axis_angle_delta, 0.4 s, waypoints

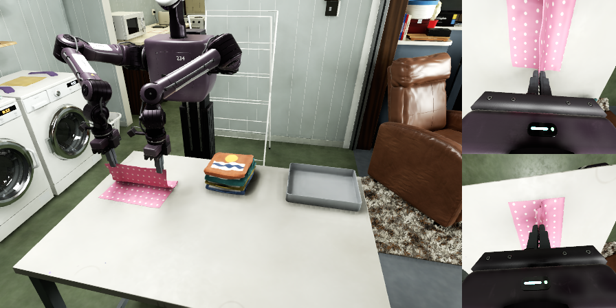R 524 -127 913, -4 6 -100, -100 5 4, 2. L 532 66 914, -4 -6 -100, -100 5 4, 2. Base. Camera 1370 522 1513, -84 -19 -51, -21 98 -1

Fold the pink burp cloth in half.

right position: 3.8 -0.2 -3.2; rotation: 0.69 0.53 -0.49 0.1; gripper: 0.3
left position: 3.7 -0.3 -3.2; rotation: -0.85 0.53 0.00 0.5; gripper: 0.4
base: 0.0 0.0 0.0
